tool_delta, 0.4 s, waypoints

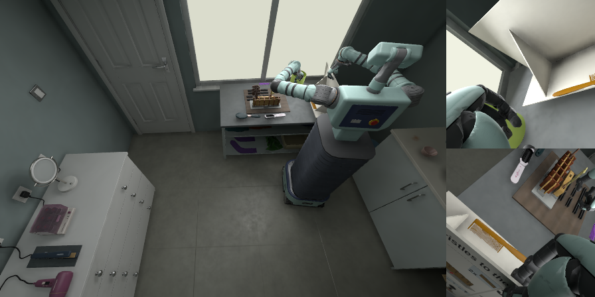R 854 945 1316, 45 89 -6, -88 46 10, 0, tips 13 32 104, 18 42 106, 4 44 104. L 599 1005 1365, 0 100 0, -82 0 -57, 14, tips 14 -20 90, 14 -57 91, 5 -36 62. Base. Camera 1996, -3 82 57, 100 4 0

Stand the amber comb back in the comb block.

R502509512499500500500t500514495i499491497m500496498 L526479535500500525499t501499500i500499500m501500500 B500500500
